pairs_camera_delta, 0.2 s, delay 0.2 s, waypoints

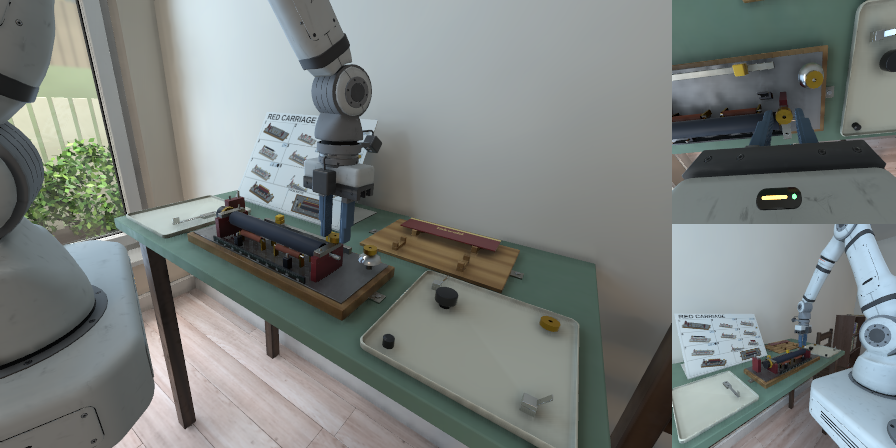R -1 14 536, -4 93 37, 78 26 -57, 31. Base. Camera 307, 4 -93 -37

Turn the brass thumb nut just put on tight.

position x=+0 y=+0 z=+0 rotation rx=+0.8 ry=-21.1 rz=-8.4 grip=-18 | base forward=+0 left=+0 turn_left=+0.0
